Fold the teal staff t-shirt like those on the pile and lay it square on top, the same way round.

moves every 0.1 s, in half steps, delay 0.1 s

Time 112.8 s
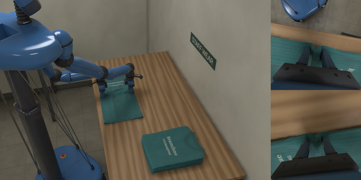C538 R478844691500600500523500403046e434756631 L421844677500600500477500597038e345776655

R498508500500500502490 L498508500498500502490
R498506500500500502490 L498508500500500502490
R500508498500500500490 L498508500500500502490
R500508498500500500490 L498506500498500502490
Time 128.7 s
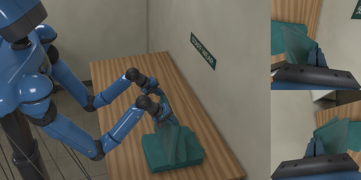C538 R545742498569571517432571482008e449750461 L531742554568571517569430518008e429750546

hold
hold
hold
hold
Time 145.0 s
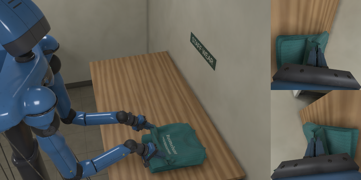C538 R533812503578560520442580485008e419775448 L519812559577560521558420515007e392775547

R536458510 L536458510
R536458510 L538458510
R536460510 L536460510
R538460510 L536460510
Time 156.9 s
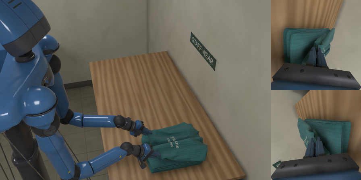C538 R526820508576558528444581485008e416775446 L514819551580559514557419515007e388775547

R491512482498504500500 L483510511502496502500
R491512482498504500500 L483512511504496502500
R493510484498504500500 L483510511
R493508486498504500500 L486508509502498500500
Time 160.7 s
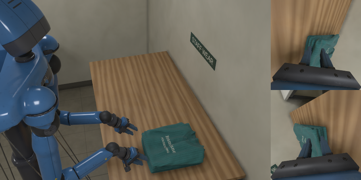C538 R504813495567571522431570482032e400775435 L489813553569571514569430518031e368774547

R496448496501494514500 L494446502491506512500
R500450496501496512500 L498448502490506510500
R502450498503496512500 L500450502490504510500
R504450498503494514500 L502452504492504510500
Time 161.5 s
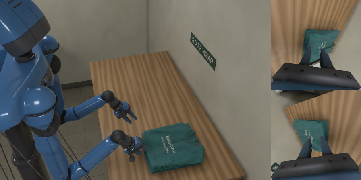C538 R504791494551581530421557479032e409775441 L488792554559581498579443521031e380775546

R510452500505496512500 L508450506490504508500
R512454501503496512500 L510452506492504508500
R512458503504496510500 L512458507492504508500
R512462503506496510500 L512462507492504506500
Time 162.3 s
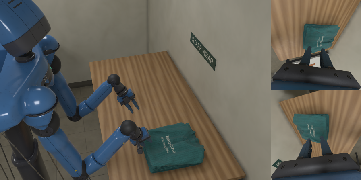C538 R509774494536585538414546477032e430773449 L493774557550585484586454523031e403774551

R504490500 L504492502
L502496502
hold
hold
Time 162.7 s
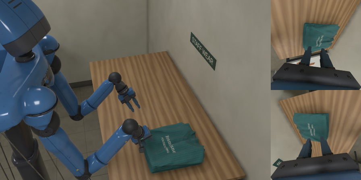C538 R510772494535585539414545477032e431772450 L493772557550585483586455523031e405773552

hold
B505503502
B514509506
B521513510
B522514511
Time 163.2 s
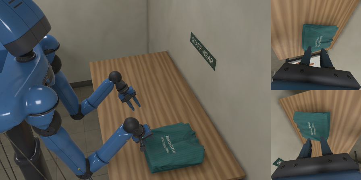C538 R513772500534585540414546476032e436772455 L496772562550585484585454524031e408773556

B518512509
B509507504
hold
hold
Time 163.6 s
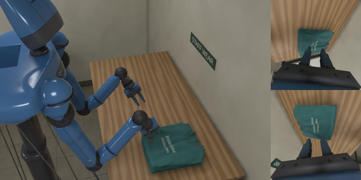C538 R520773509533586540414545474032e441772461 L501774572550585484585455526031e411773562

hold
hold
hold
hold
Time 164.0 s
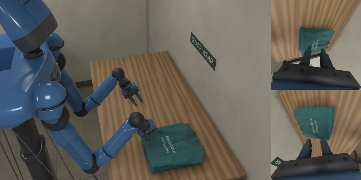C538 R517772506534585540415546475032e440772460 L498772568550585485585454526031e410773561

hold
hold
hold
R502498496502504500519 L502498496500496500519
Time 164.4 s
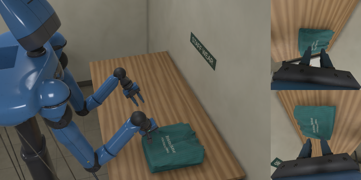C538 R518772508533585540415545474032e441772460 L500773570550585485585455526031e411773561

R512500503502508502500 L514500499498492500500
R522504507502512504500 L524504501494488502500
R528504509504516504500 L530504503494486502500
R534504510506520504500 L536504500494482502500
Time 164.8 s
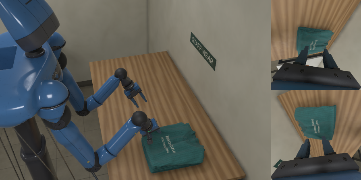C538 R522773508535585539412544483051e443772461 L504773570551585486583456535050e413773561

R538504508508524504500 L540502498492476500500
R542502508508528506500 L546504498490472500500
R546504510510532506500 L552504496488470501500
R550506510510532506500 L554504499488470501500
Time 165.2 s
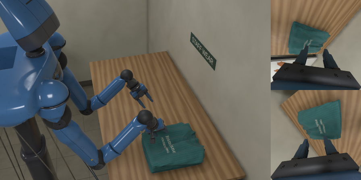C538 R530774510538585537409540502051e447770463 L513774569552585490576459551050e418771561

R551506512508532508500 L556504501490470502500
R551504512508532508500 L556506499490470502500
R547504512510532506500 L554506499488468501500
R548504510510532506500 L552504498488468501500
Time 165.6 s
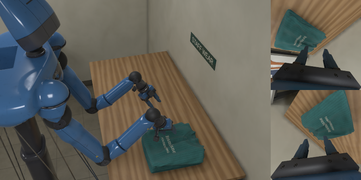C538 R542775513542585533410534527051e454767466 L525775569553585495562466571050e426768561

R548504510510532506500 L552502498488470501500
R548504510510534506500 L554504499490470502500
R548506510508534506500 L554506499490470502500
R550506510508532508500 L554506499488470499500
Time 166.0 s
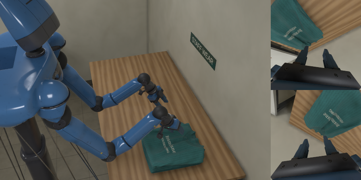C538 R552776515545585528419526552051e460763469 L538776568552585500543474586050e436764561

R549506512510532508500 L554504499488470499500
R548504510510532506500 L552504498490468502500
R548504510510532506500 L552504498490468502500
R548504510508532506500 L552504498488470501500
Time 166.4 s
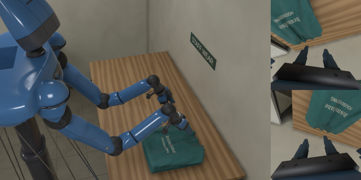C538 R565778518546586522435516575051e470756474 L551778568550586506518483597050e447756559

R548504510508532506500 L552504498488470501500
R548504510510532506500 L552504498488470501500
R546506510510532506500 L552504498490470502500
R542506510508528506500 L548504498490472502500
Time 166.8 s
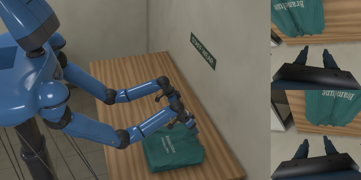C538 R575779520546587517453508588051e476750477 L562779568547588509497492600050e455749559

R536504508506524506500 L542504498492476500500
R530502507506522504500 L534502498494480500500
R526500507506518502500 L526500497494484500500
R518500505504512502500 L518500499494488500500
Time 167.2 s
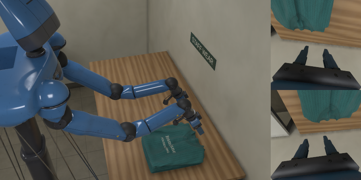C538 R583781522544589513470502595051e484741481 L571780567545589512480497598050e464739558

R512500501502508502500 L512500501496492500500
L506498500
R500498500
L500500500500500500500
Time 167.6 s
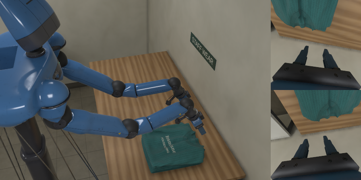C538 R585781522544589512474500597051e487736482 L573781567544589512475500597050e468734558

hold
hold
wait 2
R500500502 L500498502
hold
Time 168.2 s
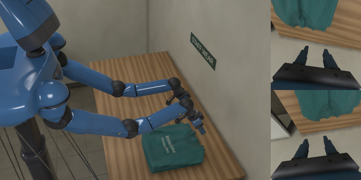C538 R585781522544589512474500597051e487736482 L574781567544589512475500597050e468734558

hold
R500498500 L500500500
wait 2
R500502500 L500502500
R500512500e500512500 L500510500e500512500
R500524500e500526500 L498524500e500526500
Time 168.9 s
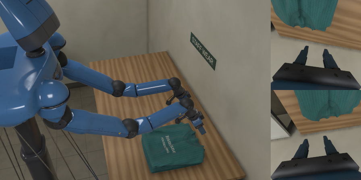C538 R585781522544589512474500597051e487736482 L574781567544589512475500597050e468734558

R500536500e500536500 L498536500e500536500
R500544500e500540500 L500544500e500538500
R500548500e500540500 L500548500e500540500
R500544500e500540500 L500544500e500538500
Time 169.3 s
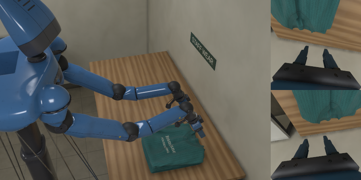C538 R585789522544589512474500597051e487743482 L574789567544589512475500597050e468741558

R498538500e500540500 L498538500e500538500
R498536500e500538500 L498536500e500538500
R498534500e500538500 L498534500e500536500
R500532500e500536500 L500534500e502536500
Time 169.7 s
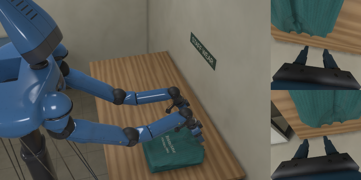C538 R585799522544589512474500597051e487752482 L574798567544589512475500597050e468749558

R500534500e502538500 L500536500e502538500
R500540500e500540500 L500540500e500540500
R500540500e500540500 L500538500e500540500
R500538500e500540500 L500536500e500538500
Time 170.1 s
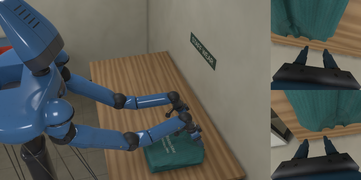C538 R585807522544589512474500597051e487761482 L574807568544589512475500597050e468758558

R500536500e500540500 L500536500e500538500
R498536500e500540500 L498538500e500540500
R498532500e500538500 L498534500e500540500
R500524500e502536500 L500524500e500536500
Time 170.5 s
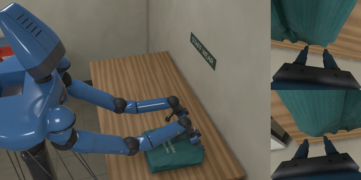C538 R585816522544589512474500597051e487769482 L574816568544589512475500597050e468767558

R500510500
hold
hold
hold
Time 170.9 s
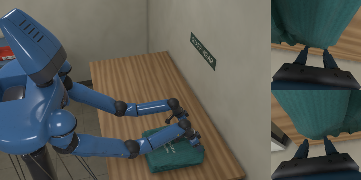C538 R585819523544589512474500597051e487774483 L574818568544589512475500597050e468771558

hold
hold
R502504500 L500504500
R502508502 L500508500
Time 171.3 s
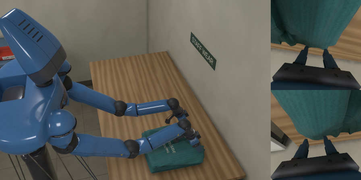C538 R585819523544589512474500597051e487774482 L574819568544589512475500597050e468771558

R502508502 L502510500
R504508502 L502510502
R504510502500502500500 L502508502
R502512502 L502510500
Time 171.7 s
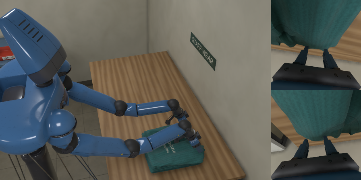C538 R586821523544589512474500597051e487773483 L574821568544589512475500597050e468771558

R502510502 L502510500
R502508502 L500510500
R502508502 L500510502
R502510502 L500512502
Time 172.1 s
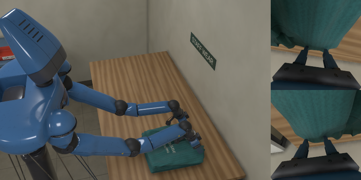C538 R587823523544589511475500597051e488772483 L575823568544589512475500597050e469770558

R502510502 L502510500
R502510502 L500510500
R502510502 L500510500
R500510500 L500512500
